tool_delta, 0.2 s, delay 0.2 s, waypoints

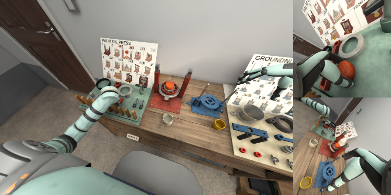R 362 275 217, 0 100 -1, -67 0 74, 81, tips 13 -10 103, 18 89 104, 3 90 105. L -218 539 370, 0 100 0, 38 0 -93, 61, tips 13 -4 105, 18 -77 106, 3 -78 105. Base. Head 18 46. Camera 568, -4 81 58, 100 5 0

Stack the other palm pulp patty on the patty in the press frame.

R500500500500500501500t500500500i500500500 L500500500500501501496t500499499i500503499m500504500 B500499500 E499500
